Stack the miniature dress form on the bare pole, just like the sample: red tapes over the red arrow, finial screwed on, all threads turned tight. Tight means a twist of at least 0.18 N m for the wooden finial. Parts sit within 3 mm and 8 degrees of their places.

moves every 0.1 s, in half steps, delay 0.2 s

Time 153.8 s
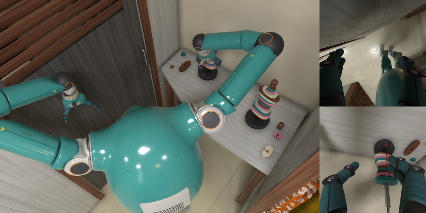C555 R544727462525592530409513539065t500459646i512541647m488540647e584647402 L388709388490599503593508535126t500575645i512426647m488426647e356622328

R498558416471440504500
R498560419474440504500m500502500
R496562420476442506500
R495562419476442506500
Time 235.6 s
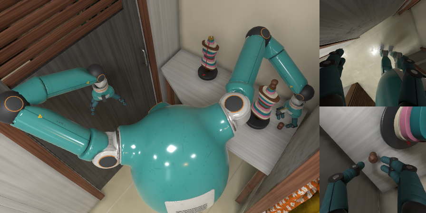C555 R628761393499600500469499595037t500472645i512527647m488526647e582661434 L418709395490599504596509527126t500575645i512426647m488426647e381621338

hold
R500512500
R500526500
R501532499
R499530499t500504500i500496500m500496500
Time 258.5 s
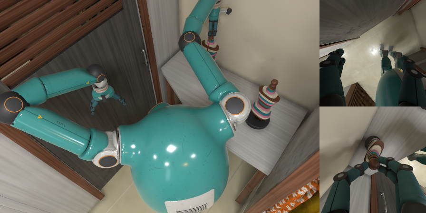C555 R547697496500600500485500401018t500483645i512519646m488518646e514659433 L418709395490599504596508527126t500575645i512426647m488426647e381622338

Ri500494498m500494498
Rt500505498i500496499m500496499
Rt500502500i500499500m500498500
R501500501t500499500i500501500m500501500
Rt500498500i500502500m500502500
R500500500500494500500t500497500i500503500m500503500
R500500500500470500500t500495500i500504500m500504500
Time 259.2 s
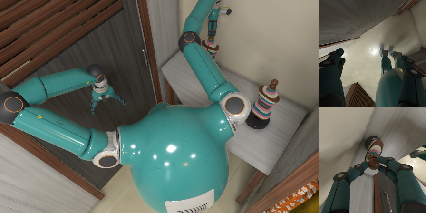C555 R547697496500600500484500401021t500481646i512520646m488519647e514659433 L418709395490599504596508527126t500575645i512426647m488426647e381622338

R499500501500442500500t500495500i500505500m500505500e500494497
R497500500500414500500t500496500i500502500m500503500
R499498499500398500500
R499502499500392500500e497496497
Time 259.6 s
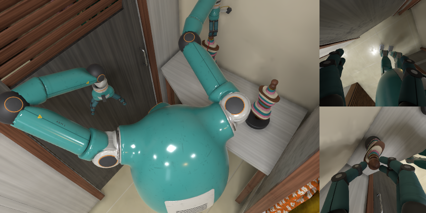C555 R547697496500600500514500401030t500476646i512524646m488523647e514659433 L418709395490599504596508527126t500575645i512426647m488426647e381622338

R499502499500390500500
R499500499500388500500
R499500499500390500500e497494497
R499500499500390500500
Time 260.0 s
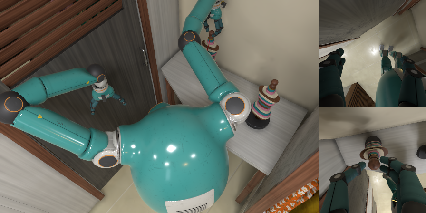C555 R546697496500600500581500441032t500475646i512524646m488524647e513658432 L418709395490599504596508527126t500575645i512426647m488426647e381622338

R500500497500388500500
R500500497501390499500e498492494
R500500497501390499500
R501498499500390500500
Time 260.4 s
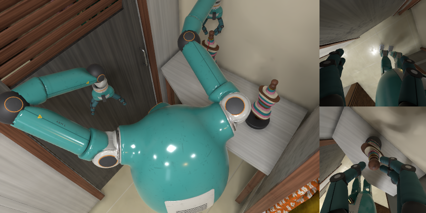C555 R546697496500600500598500519032t500475646i512524646m488524647e513657431 L418709395490599504596508527126t500575645i512426647m488426647e381622338

R501504499499390499500e500494500
R503500500499390499500
R501498499500388500500
R501500499500388500500e501492499
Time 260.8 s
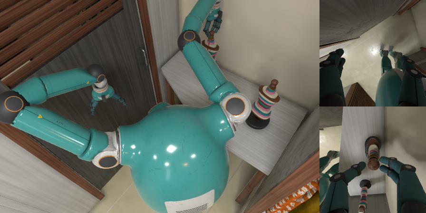C555 R546697495500600500554500584032t500475646i512524646m488524647e513655431 L418709395490599504596509527126t500575645i512426647m488426647e381622338

R503500500500388500500
R503500500500390500500
R503502500499390499500e501490499
R501500501499390499500
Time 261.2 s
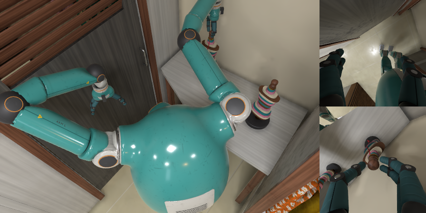C555 R547697495500600500474500597032t500475646i512524646m488524647e513654431 L418709395490599504596508527126t500575645i512426647m488426647e381622338

R501498501500390500500
R501498501500390500500e503488497
R501500501500390500500
R500502503500390500500
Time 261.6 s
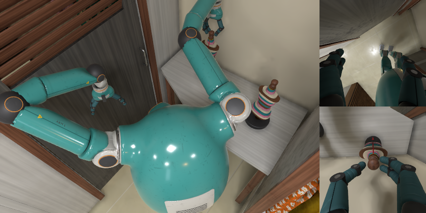C555 R547697495500600500412500548032t500475646i512524646m488524647e514652430 L418709395490599504596508527126t500575645i512426647m488426647e381622338

R500502503500392500500t500505500i500496500m500495500e504490496
R500500503500406500500i500495500
R500498503501424499500t500505500m500495500
R500502500500456500500t500504500i500495500m500496500
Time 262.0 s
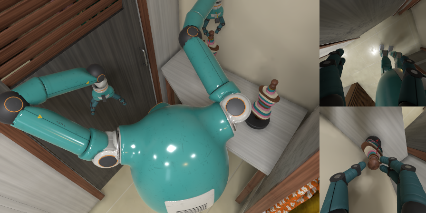C555 R547697496500600500404500471028t500477646i512522646m488522647e515649430 L418709395490599504596508527126t500575645i512426647m488426647e381622338

R500500500500490500500t500503499i500498499m500497499
R501500499500528500500t500507497i500495498m500495498
R501500499500558500500t500512495i500492497m500491497
R500500497500586500500t500510496e497504500
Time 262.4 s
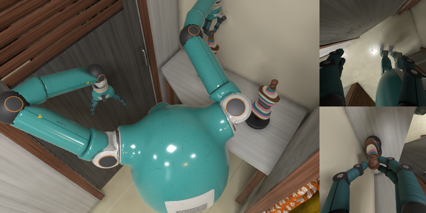C555 R547697496500600500414500449021t500481646i512520647m488518647e515650430 L418709395490599504596509527126t500575645i512426647m488426647e381622338

R500500497500602500500t500510496i500492497m500491497
R499500499500608500500t500511496i500491497m500490497
R499500499500610500500e497508503
R499500499500612500500
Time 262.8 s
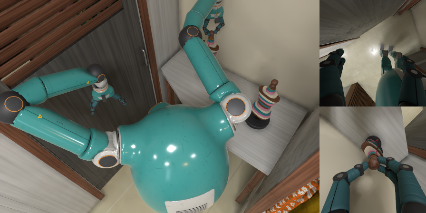C555 R547697496500600500401500511018t500483645i512518646m488518646e514652430 L418709395490599504596508527126t500575645i512426647m488426647e381622338

R499500499500612500500
R499500499501612501500e497508500
R497502500501610501500
R497502500500610500500
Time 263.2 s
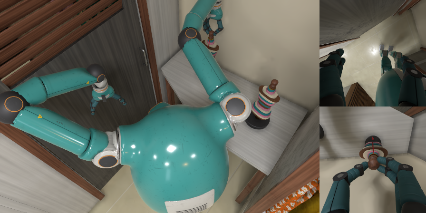C555 R547697495500600500441500581018t500482645i512518646m488517646e513654430 L418709395490599504596509527126t500575645i512426647m488426647e381622338

R497502500500610500500e497506503
R496502501500612500500
R496502501501610501500
R497502503501610501500e500506503
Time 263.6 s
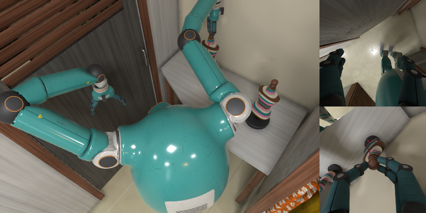C555 R547698495500600500518500598018t500482645i512518646m488517646e513655431 L418709395490599504596509527126t500575645i512426647m488426647e381622339

R497502503501610501500
R497502503500610500500
R497502503500612500500e503504503
R498502504501610501500
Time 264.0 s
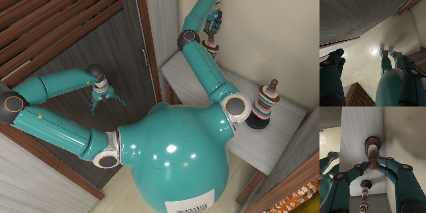C555 R546698495500600500584500554018t500482645i512518646m488517646e512657431 L418709395490599504596509527126t500575645i512426647m488426647e381622338

R498502504501610501500
R498502504500610500500
R501502504500610500500e503502503
R501502504501610501500
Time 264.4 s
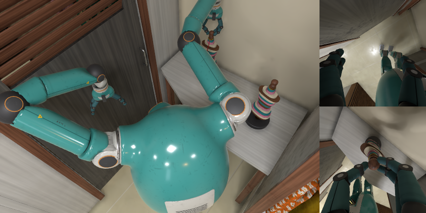C555 R546698496500600500597500475018t500483645i512518646m488517646e513659432 L418709395490599504596508527126t500575645i512426647m488426647e381622338

R501502504501612501500
R503502503501612501500e503502503
R503502503500608500500
R501502501500596500500t500510497i500492498
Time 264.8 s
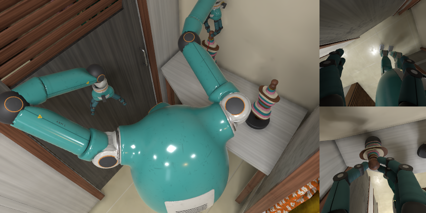C555 R546698496500600500548500412018t500483645i512518646m488517646e514659432 L418709395490599504596508527126t500575645i512426647m488426647e381622338

R501502501500578500500
R501502501500544500500
R501502501500516500500
Rt500508497i500493498m500492497
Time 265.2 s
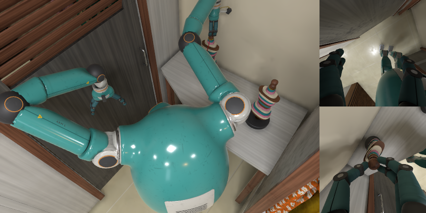C555 R547698496500600500487500401018t500483645i512518646m488517646e514660433 L418709395490599504596509527126t500575645i512426647m488426647e381622338

Ri500494498
Rt500505498i500496499m500494498
Rt500502500i500498500m500498500
R500500500t500499500i500501500m500501500
Rt500498500i500502500m500502500
R500500500500494500500t500497500i500503500m500503500
R500500500500470500500t500496500i500504500m500504500e497492497
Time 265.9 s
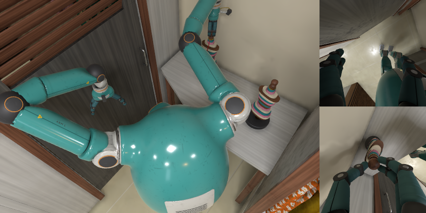C555 R547698496500600500484500401021t500481645i512520646m488519647e514660433 L418709395490599504596508527126t500575645i512426647m488426647e381622338

R499500499500442500500t500495500i500505500m500505500
R499500499500414500500i500502500m500503500
R499502499500398500500
R500504500500392500500e499494496
